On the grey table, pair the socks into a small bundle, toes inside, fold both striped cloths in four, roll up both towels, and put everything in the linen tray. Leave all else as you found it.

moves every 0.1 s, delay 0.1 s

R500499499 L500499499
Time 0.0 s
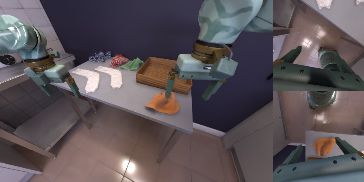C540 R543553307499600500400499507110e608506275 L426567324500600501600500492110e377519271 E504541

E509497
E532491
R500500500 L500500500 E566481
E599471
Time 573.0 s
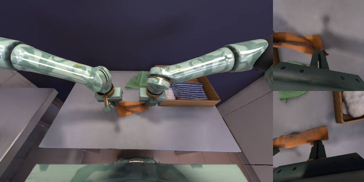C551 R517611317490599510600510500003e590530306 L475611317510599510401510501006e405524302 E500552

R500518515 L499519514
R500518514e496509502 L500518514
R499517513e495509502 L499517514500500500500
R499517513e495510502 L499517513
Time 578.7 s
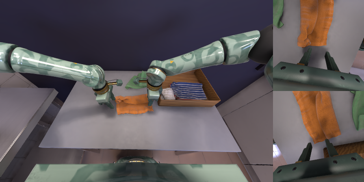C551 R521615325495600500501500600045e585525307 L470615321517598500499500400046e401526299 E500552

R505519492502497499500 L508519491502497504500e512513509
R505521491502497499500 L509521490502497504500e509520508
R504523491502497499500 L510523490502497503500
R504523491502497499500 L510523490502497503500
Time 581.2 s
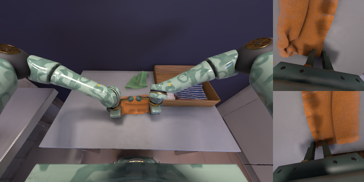C551 R525634318497600507490492599023e583535308 L478634313505600508510508401023e416538308 E500552

hold
R501501500500500500495 L500501499500501500494
hold
hold
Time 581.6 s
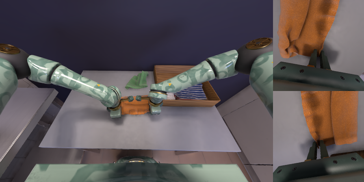C551 R525634318497600507491493599011e584535308 L478634313505600508510508401012e416538308 E500552

R501501499499500499496 L499501500499500500496
hold
L499502500
R500501500500500500500
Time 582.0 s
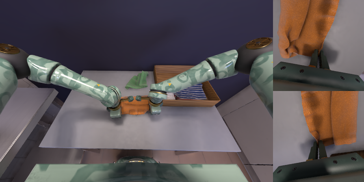C551 R525634318498600507490493599006e583535309 L478634313505600508509507401008e416538308 E500552

R500502500500500500495
hold
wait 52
R501497500 L498497501
R501492500501501500500 L496493502501500501500
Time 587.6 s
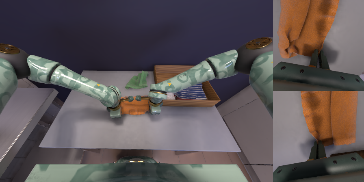C551 R525634318498600507490493599003e583535309 L478634313505600508509507401008e416538308 E500552

R501488501 L495489503
R501486501501501500500 L494487502501501501495
R501484501 L494484502
R501483501501501500500 L494483503501501501500
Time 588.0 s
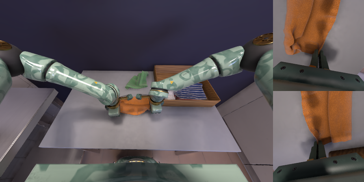C551 R525630318498600508491492599003e585532308 L476630314504600509509508401006e414535307 E500552

R501482502502501500500e501485498 L495482504
R501481502 L495481504501500501500
R500479504502501500500 L496479506502501500500
R500475505 L497476508502501500500
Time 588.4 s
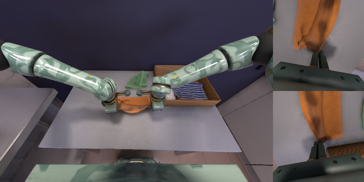C551 R526622319498599510492490599003e586525306 L473622315503599510508510401003e411528305 E500552

R499472507502501501500 L497472510502501500500
R499469510502501501500 L496468513502501501500
R499465513502501500500 L496465516502501501500
R498462515502501500500 L497463518502501500500
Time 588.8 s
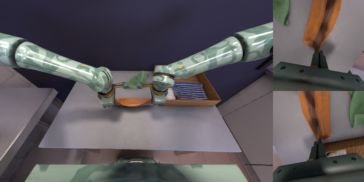C551 R525610322497599513494487599003e588518304 L472610319503599513506513401003e408520302 E500552

R498461517503502501500 L497461519502502500500
R498460518 L497459520503502500500
R499458519502501500500 L497458521503501500500e499478490
R498457520503501500500 L497458522503501500500
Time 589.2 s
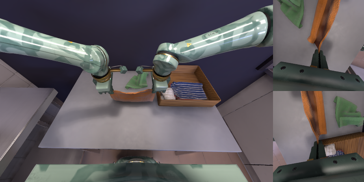C551 R525593329496599516496484599003e590509300 L471594328503599516504516401003e405512298 E500552

R498458520503502501500 L497458522
R498460519502502501500 L497459521502501501500
R498461519502501500500 L498461521503502501500
R498463518503501500500 L498463520
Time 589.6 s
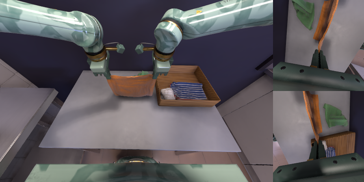C551 R524576338495598519498481598003e590502297 L469576337503598519503519402003e405504294 E500552

R498465516503502501500 L497465518503501500500
R498468515503502501500 L498468516503501500500
R499472513 L498472514503502500500
R499478511502501500500 L498477512
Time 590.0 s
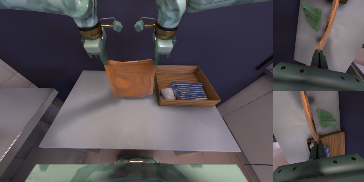C551 R523561345495597522500478598003e587497295 L469561345503597522501522402003e407500293 E500552

R499487506502501500500 L499486507
hold
hold
L500500499501500500500
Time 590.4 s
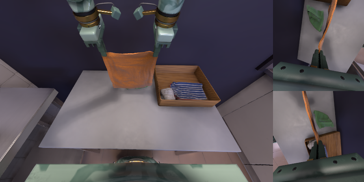C551 R523555348495597524501476597003e586495294 L468555348504597523499523403003e408499292 E500552

hold
R500499499
hold
hold
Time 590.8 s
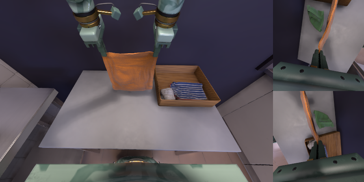C551 R523555348495597524501476597003e586495294 L468555348504597524500524403003e408499292 E500552

hold
hold
hold
hold
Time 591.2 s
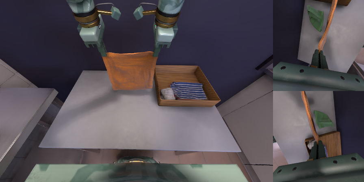C551 R523555347495597524501476597003e586495294 L468555348504597524500524403003e408499292 E500552

hold
hold
hold
hold
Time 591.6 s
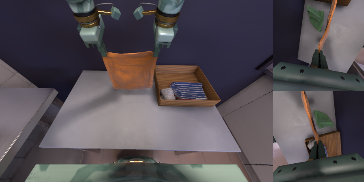C551 R523555347495597524501476597003e586495294 L468555348504597524500524403003e408499292 E500552

hold
hold
hold
hold
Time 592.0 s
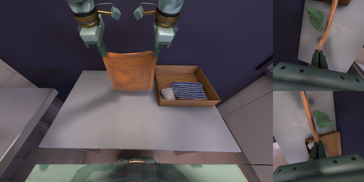C551 R523555348495597524501476597003e586495294 L468555348504597524500524403003e408499292 E500552

hold
hold
hold
hold
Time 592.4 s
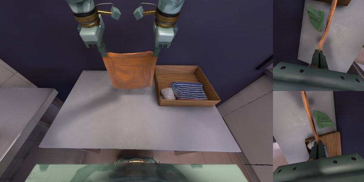C551 R523555348495597524501476597003e586495294 L468555348504597524500524403003e408499292 E500552

hold
hold
hold
hold
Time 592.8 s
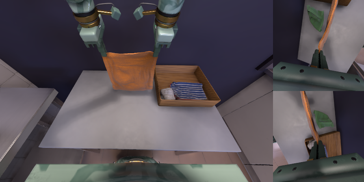C551 R523555348495597524501476597003e586495294 L468555348504597524500524403003e408499292 E500552

hold
hold
hold
hold
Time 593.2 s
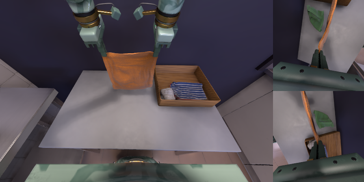C551 R523555348495597524501476597003e586495294 L468555348504597524500524403003e408499292 E500552

hold
hold
hold
hold
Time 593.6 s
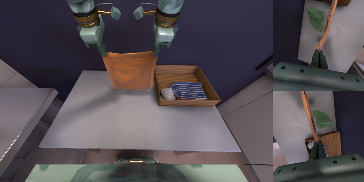C551 R523555348495597524501476597003e586495294 L468555348504597524500524403003e408499292 E500552

hold
hold
hold
hold
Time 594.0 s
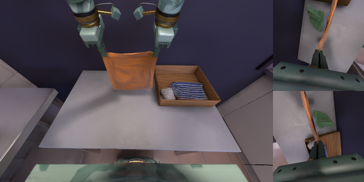C551 R523555348495597524501476597003e586495294 L468555348504597524500524403003e408499292 E500552

hold
hold
hold
hold
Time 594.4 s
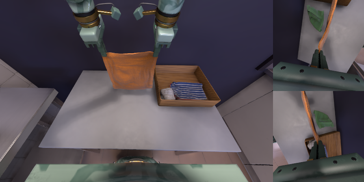C551 R523555348495597524501476597003e586495294 L468555348504597524500524403003e408499292 E500552

hold
hold
hold
hold
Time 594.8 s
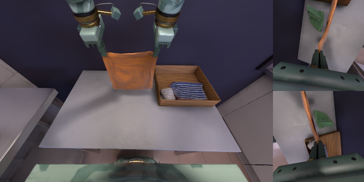C551 R523555348495597524501476597003e586495294 L468555348504597524500524403003e408499292 E500552

hold
R500501488499500500500 L500500488499500501500
R500502475497500500500 L500501475498500501500
R501501464496500500500e510493491 L500502464497500500500e490491487
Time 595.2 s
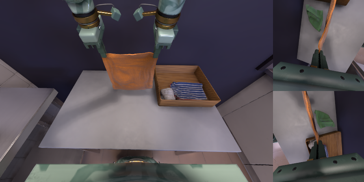C551 R523556344495597523501477597003e586495293 L468556345503597523499523403003e407498291 E500552

R501501459495500500500e511493490 L499502459497500500500
R500502455495501500500e511494490 L500502455497500500500
R500503453495501500500e511495490 L500503453496500501500
R501503452495500500500e511496491 L500503452496501501500
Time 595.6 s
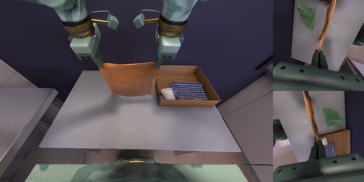C551 R523557327495598517501483599003e591492290 L468557328503598520500520402003e403494286 E500552

R501503452495500500500e510497492 L500503452496501500500
R500504454495500500500e507497494 L500503454496500500500
R500504457495500500500e505498495 L499504457496500501500
R500504463494500500500 L500504463496500501500
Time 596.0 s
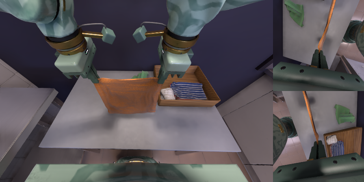C551 R523559308495599511501489599003e595491286 L468559308502599515499515401003e399491280 E500552

R501505469494500500500 L500505469496500500500
R500506477495500500500 L500505478496500500500
R500507485495500500500 L500506485
R500508494497500500500 L500508493
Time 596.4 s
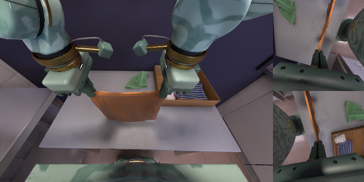C551 R523561296495600504501496600003e596491285 L467561297502599510499510401003e397490276 E500552

R500510500500500500500 L500511499500500501500
R500514504502500499500 L500514504501500501500
R500516505502500499500 L500516506502500501500
R500517507503500499500 L500517507503500501500
